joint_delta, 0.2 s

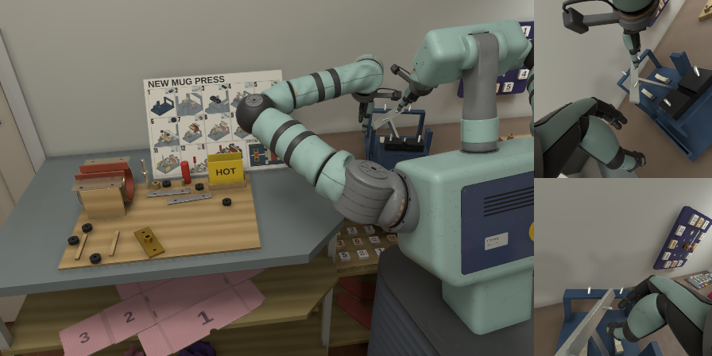R joints 128 64 -90 120 -150 116 -68, 575 -144 166, 42 24 -88, 49 -87 0, 15, tips 12 20 105, 13 59 105, 5 37 62. L joints 112 58 -61 122 107 -98 94, 492 33 171, 0 0 -100, -89 46 0, 48, tips 13 -9 105, 17 -70 106, 3 -70 105. Torso joints 110. Base. Camera -452 591 688, 81 -23 -54, -29 -96 -3

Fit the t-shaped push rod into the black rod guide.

R485516462589406452679499t500500500i500500500m500500500 L491520508502507505479501t500500500i500500500m500500500
